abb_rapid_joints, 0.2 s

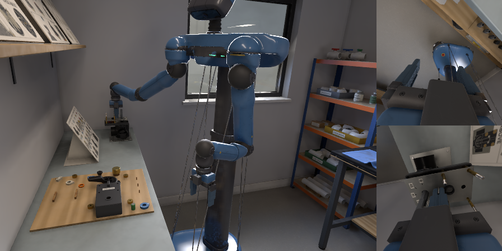R joints 84 53 45 0 -98 -150, 145 -842 1029, 0 0 -100, 91 -41 0, 4. L joints 5 -20 131 0 -111 -5, 300 234 940, 0 0 -100, 0 -100 0, 94. Torso joints 774. Base. Camera 970 851 1541, -65 -70 -30, -74 67 4
T_ROB_R: MoveAbsJ [84.1,52.6,45.0,0.1,-97.6,-150.1], vmax, fine, tool0;
T_ROB_R: g_MoveTo 3.8;
T_ROB_L: MoveAbsJ [4.7,-20.1,131.0,-0.1,-110.8,-4.6], vmax, fine, tool0;
T_ROB_L: g_MoveTo 94.0;
Set_torso [774.2];
Set_base [0.0,0.0,0.0];

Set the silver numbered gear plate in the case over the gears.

T_ROB_R: MoveAbsJ [84.1,52.6,44.9,0.1,-97.5,-150.1], vmax, fine, tool0;
T_ROB_R: g_MoveTo 13.8;
Set_base [-0.1,-0.1,0.0];
